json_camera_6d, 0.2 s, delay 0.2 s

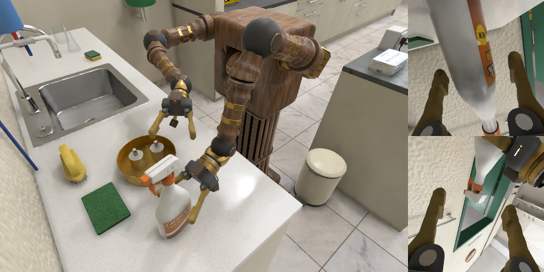R -85 -8 630, -5 75 -66, 100 2 -5, 95. L -73 180 607, -62 71 -32, 76 43 -49, 100. Camera 636, -2 -73 -68
{"right": {"position": [-0.085, -0.008, 0.630], "rotation": [0.022, 0.657, 0.754, 0.999, 0.022, -0.049], "gripper": 0.095}, "left": {"position": [-0.073, 0.180, 0.607], "rotation": [0.210, 0.549, 0.809, 0.756, 0.434, -0.490], "gripper": 0.100}}

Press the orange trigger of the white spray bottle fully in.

{"right": {"position": [-0.085, -0.008, 0.630], "rotation": [0.023, 0.657, 0.754, 0.999, 0.021, -0.048], "gripper": 0.095}, "left": {"position": [-0.050, 0.153, 0.620], "rotation": [0.211, 0.548, 0.809, 0.756, 0.433, -0.490], "gripper": 0.100}}
